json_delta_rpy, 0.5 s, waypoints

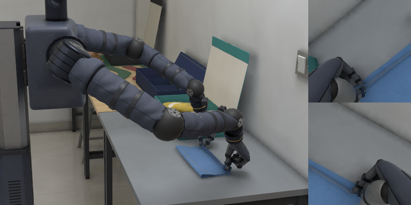R 619 -150 824, -35 25 -90, 94 9 -34, 0, tips 8 47 122, 20 45 124, 6 45 63, -10 43 56, -22 42 51. L 606 66 825, -35 -9 -93, -94 8 34, 0, tips 15 -41 122, 17 -54 124, 7 -45 63, -10 -43 56, -22 -42 51. Base. Camera -38 -1567 1556, 25 92 -31, 97 -25 2

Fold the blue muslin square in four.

{"right": {"position": {"x": 5.5, "y": -0.2, "z": 4.2}, "grip": 0.23, "thumb": {"thumb_x": 8.1, "thumb_y": -27.7, "thumb_z": 2.2}, "index": {"index_x": -5.7, "index_y": 29.7, "index_z": 1.1}, "middle": {"middle_x": 0.0, "middle_y": -2.2, "middle_z": 10.3}, "ring": {"ring_x": 0.1, "ring_y": -2.0, "ring_z": 6.8}, "little": {"little_x": 0.0, "little_y": -1.9, "little_z": 5.3}}, "left": {"position": {"x": 4.1, "y": 0.3, "z": 4.2}, "grip": 0.22, "thumb": {"thumb_x": -0.2, "thumb_y": 20.6, "thumb_z": 2.3}, "index": {"index_x": -1.5, "index_y": -18.5, "index_z": 1.7}, "middle": {"middle_x": -1.0, "middle_y": 1.4, "middle_z": 8.1}, "ring": {"ring_x": 0.1, "ring_y": 3.0, "ring_z": 9.1}, "little": {"little_x": 1.1, "little_y": 3.3, "little_z": 8.8}}}
